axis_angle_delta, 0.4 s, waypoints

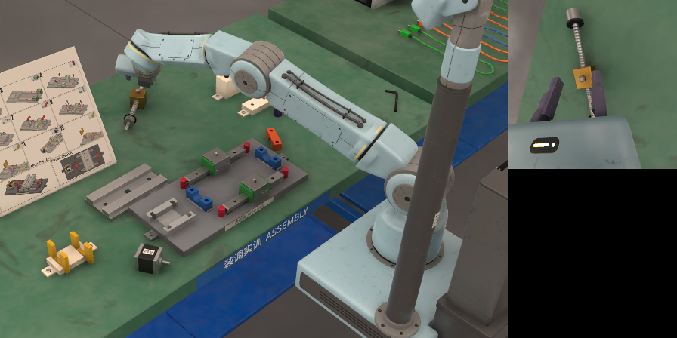R 838 76 81, 45 -37 -81, -76 -63 -14, 46. Base. Camera -554 1141 1217, 53 -56 -63, -70 -71 4

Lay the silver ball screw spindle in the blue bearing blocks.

position: 0.7 0.7 -5.5; rotation: 0.06 -0.06 1.00 0.5
base: 0.0 0.0 0.0
